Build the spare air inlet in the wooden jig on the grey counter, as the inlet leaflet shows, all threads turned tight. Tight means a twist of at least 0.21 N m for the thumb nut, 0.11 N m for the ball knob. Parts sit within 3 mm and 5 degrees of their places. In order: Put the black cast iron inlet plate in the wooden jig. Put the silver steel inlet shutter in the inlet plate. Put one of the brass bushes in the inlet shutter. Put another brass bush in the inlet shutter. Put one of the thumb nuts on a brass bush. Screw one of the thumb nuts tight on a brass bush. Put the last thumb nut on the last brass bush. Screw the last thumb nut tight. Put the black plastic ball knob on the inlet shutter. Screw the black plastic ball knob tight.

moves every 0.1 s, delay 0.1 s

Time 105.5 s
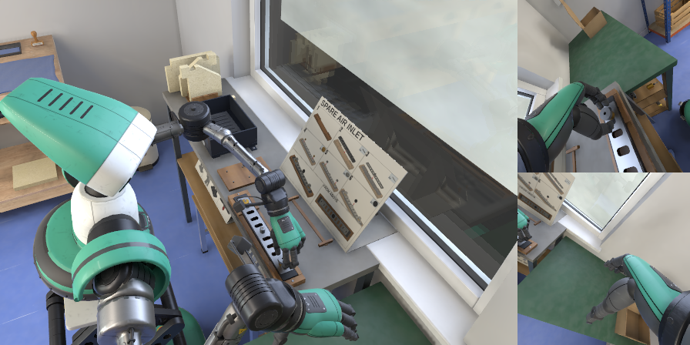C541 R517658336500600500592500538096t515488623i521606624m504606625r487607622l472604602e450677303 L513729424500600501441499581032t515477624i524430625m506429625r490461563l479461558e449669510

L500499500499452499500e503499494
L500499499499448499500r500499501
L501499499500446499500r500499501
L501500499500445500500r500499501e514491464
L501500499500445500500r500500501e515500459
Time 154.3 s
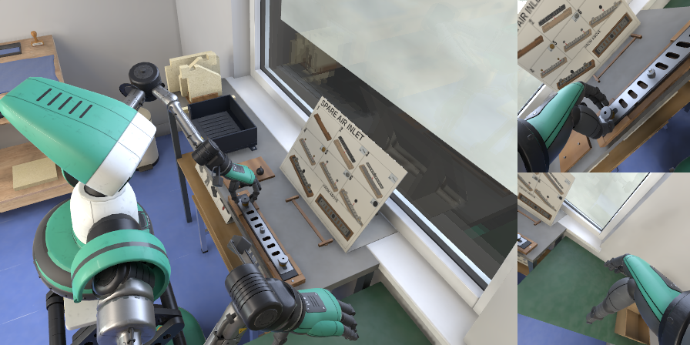C541 R517658336500600500592500538096t515488623i521606624m504606625r487607622l472604602e450677303 L485729482500600499408500461032t515477625i523430625m506429626r490460566l479461559e416656537

L500500499501443500500e551496466
L500500499501444500500t500494500i500504501m500506500
L499500499500444501500e538498466
L499500499500455501500t500494499i500505500m500506499e526493472
L499499500501476501500t500494499i500507499m500501499
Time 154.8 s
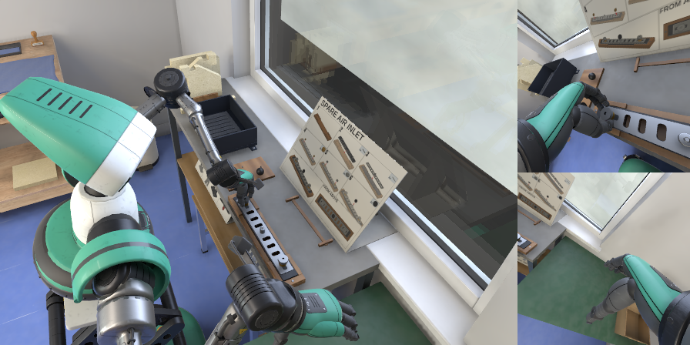C541 R517658336500600500592500538096t515488623i521606624m504606625r487607622l472604602e450677303 L486729481501600500479500402024t515472625i523433626m506434626r490460566l479461559e436654522

L499500500501492501500t500499500i500507500
Lt501497499i500502499m500503499
Lt501491498i499504498m500505499r500500498l500499498
L500500500500503500500t501493498i499502498m500503499r500500497l501500497
L500499500500517500500t501492498i499503499l501500497
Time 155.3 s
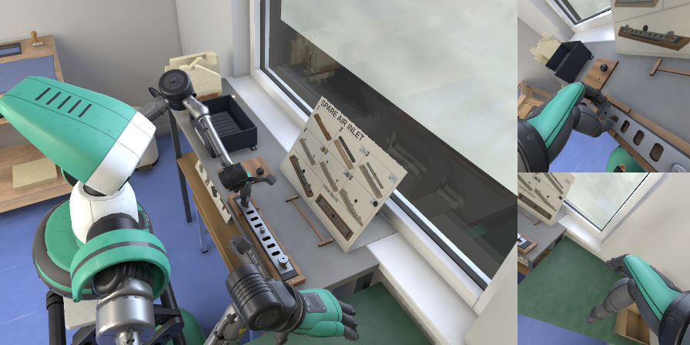C541 R517658336500600500592500538096t515488623i521606624m504606625r487607622l472604602e450677303 L486729482500600501492501400021t515472624i524435625m506436625r490460566l479461559e437654520

L499499500500534500500t501492498i499504499m500503499r500500497l501500498e481492515
L499499500500548501500t501491498i499505499r500500497l500500498
L499500501500556501500i499506499m500504499l500500498e460496531
L500500500500559500500t501490497i499507498m500505498r500500497l500500498
L499499500500560500500t501488497l501499498e448509534
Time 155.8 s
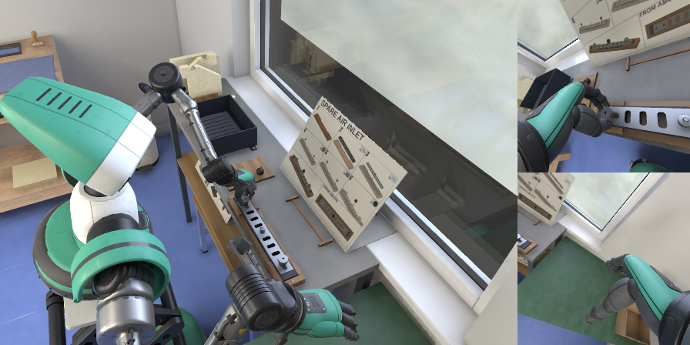C541 R517658336500600500592500538096t515488623i521606624m504606625r487607622l472604602e450677303 L485729482499600501438500422020t515470624i523435625m506436625r490460561l479461555e426651529

L499500500500559500500r500499497l500499498
L499500500500558500500i499507498l500499498e451513524
L499500500500552501500
L499500499500546501500
L499500499500542501500i499508498m499506498r500499499l500499499
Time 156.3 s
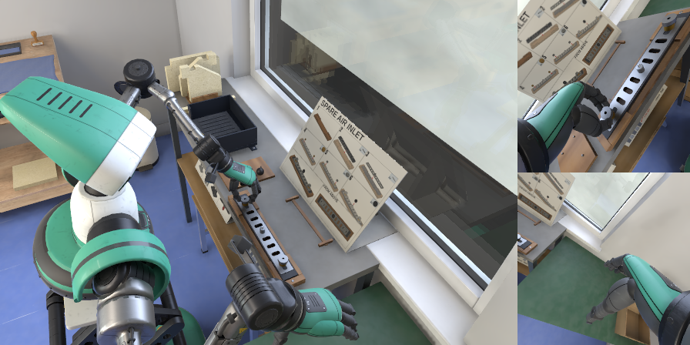C541 R517658336500600500592500538096t515488623i521606624m504606625r487607622l472604602e450677303 L485729482500600501400500509020t515470624i523434625m506436625r490459557l479459552e404656542

L499500500499541500500
L499500500499541500500e500524506
L499500500500541501500r499499499e507534505
L499500500500546501500e517538502
L499500500500551501500
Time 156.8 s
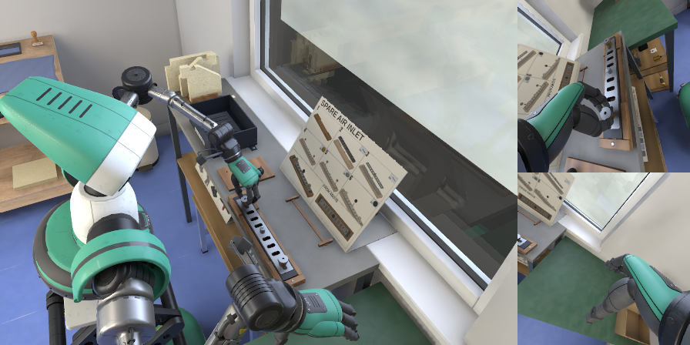C541 R517658336500600500592500538096t515488623i521606624m504606625r487607622l472604602e450677303 L486729482500600501431499572020t515470624i523435625m505436625r490458556l478458551e401665545

L499500500500556501500
L499500499500559501500
L499500499500561501500
L499500500501561501500e549503473
L499500500501561501500e547496469
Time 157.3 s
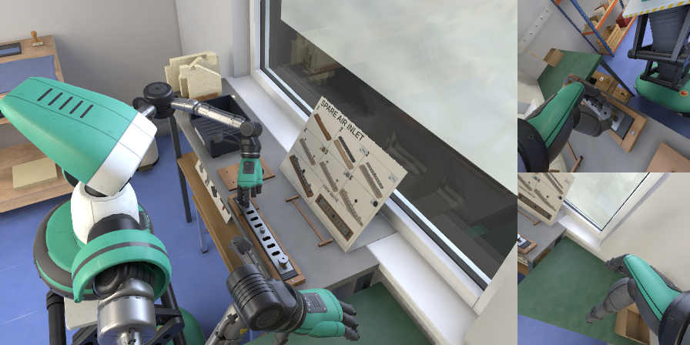C541 R517658336500600500592500538096t515488623i521606624m504606625r487607622l472604602e450677303 L486729482500600500518500598020t514470624i523435625m505437625r490458556l478458551e419675540

L499500500501561501500e543492467
L499500500502561501500
L499500500502559500500t501489497i500505499m501503499r500499500e532487468
L499499500502541500500t500495499i500502500m500501500
L499499501t499500500i500499500m500499500r500501500e509488489
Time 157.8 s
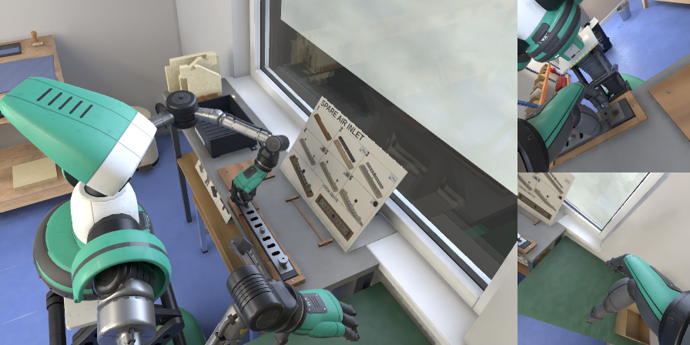C541 R517658336500600500592500538096t515488623i521606624m504606625r487607622l472604602e450677303 L486729481500600499597500526020t516472625i524436625m506438624r490458556l478458551e440671523

L499500501501496500500t499501500m499498500r500501500e498495501
L500500501501482500500t499501500i500498500m500497500
L500500501500467499500t499501500i500497500m500497500
L499500501500454499500t500503500i500495500m500496500e476501524
L499500502500447499500t500504499i500497500
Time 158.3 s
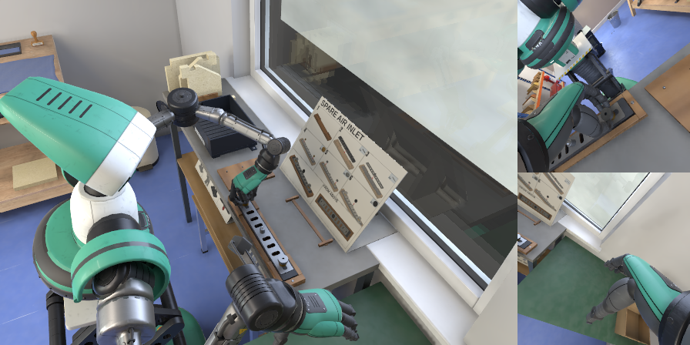C541 R517658336500600500592500538096t515488623i521606624m504606625r487607622l472604602e450677303 L486729481500600501588499548026t514475625i523433625m505434624r490458556l478458551e435671528

L499499502500445499500
L499500501499445499500t500501500m500498501r500500503l500500503e459498529
L499499500499445499500r500501504l500501503
L500499500499445499500t501499500i500499500m501498500r500501507l501502506
L500499500499445498500m501499500e454493520
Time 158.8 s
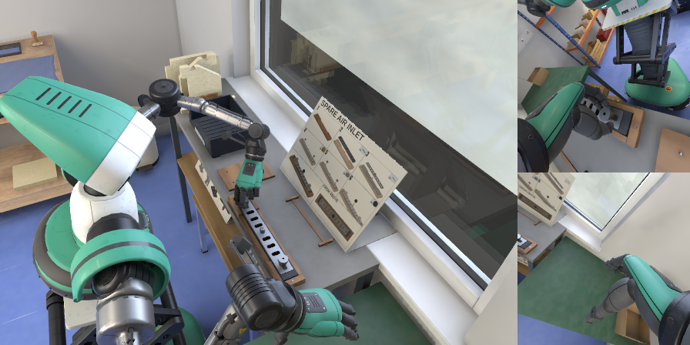C541 R517658336500600500592500538096t515488623i521606624m504606625r487607622l472604602e450677303 L486729482499600501514499599032t514478625i523431625m505431625r490459559l478459554e416670541

L500499500499445498500r500500504l500500503
L499499500500446498500r500500502l500500502
L499499500499451499500r500500502e473484505
L500499499499456498500
L500498499500458498500l500500501e489487500
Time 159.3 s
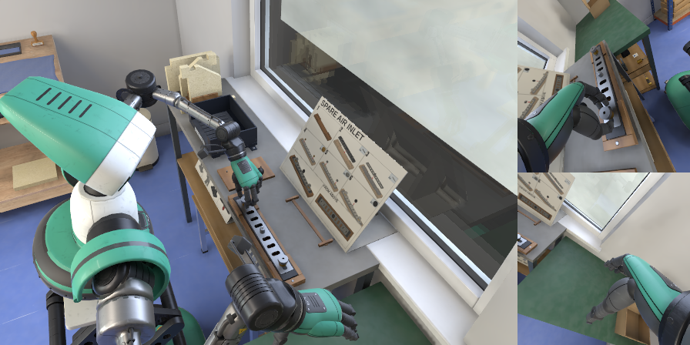C541 R517658336500600500592500538096t515488623i521606624m504606625r487607622l472604602e450677303 L485729482499600501437498577032t515477624i523430625m506430625r490460565l478460558e402665545

L499500499500458499500e497505502
Re502501501 L500500500500457499500e503516502
L501498500500454499500t500496500i500505500m500505500
L501499499500450499500l501501500
L501498499501458498500t500496500i500505500m500505500
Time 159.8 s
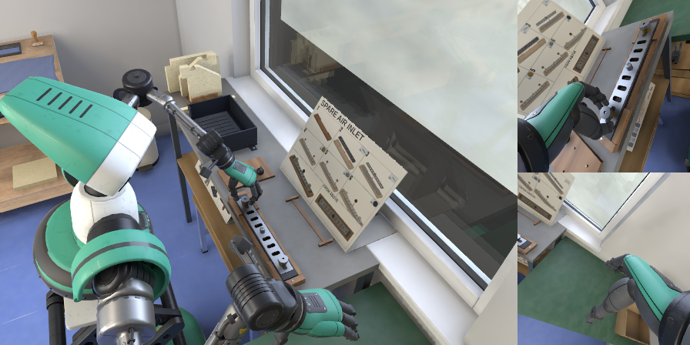C541 R517658336500600500592500538096t515488623i521606624m504606625r487607622l472604602e450677303 L485729482499600500400499506028t515475624i524432625m506432625r490459566l478460559e405666544

L501499499501476498500t500496500i500499500m500500499
Li500499500m500499500
Lt500501500i500501500m500501500
Lt500497499i500504499m500504499
Lt500496499i500505499r500500497l500500498
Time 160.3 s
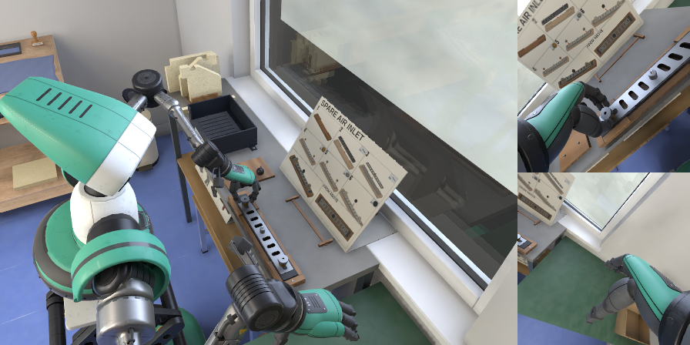C541 R517658336500600500592500538096t515488623i521606624m504606625r487607622l472604602e450677303 L485729482501600501403501476024t515472624i524433626m506433626r490460566l479461559e410665543

hold
Lt501492498i499505499m500504499r500500497l501500497
L499499500500501500500t502484496i498508498m500508498r500500497
L499499500500503501500t503475491i498513496m499512495l501499497
L499499500500510501500t503474490i498515496m499513495r500500497
